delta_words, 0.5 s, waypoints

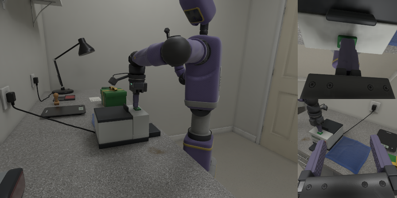R 45 -38 1070, -64 8 -77, -77 -17 62, 68. L -50 198 702, -3 100 -2, -37 0 93, 0. Camera 1243, 1 24 97, 100 -2 0

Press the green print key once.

R right 0 tipaway 0 L down 11
